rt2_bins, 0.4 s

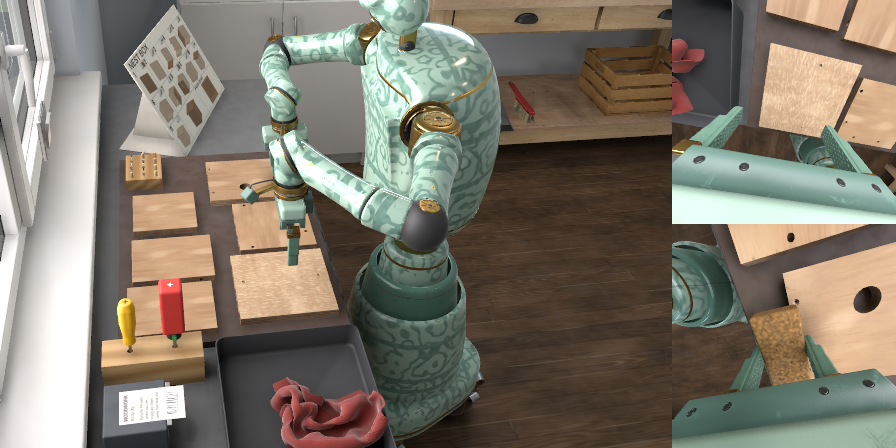R 338 -132 63, -6 0 -100, 100 1 -6, 54. L 403 340 191, 0 0 -100, 0 -100 0, 110. Base. Camera 610 1639 1215, -18 -78 -59, -98 19 6

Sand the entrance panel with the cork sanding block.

0 164 128 125 128 105 128 153 128 128 128 128 128 128 0 128 128 128
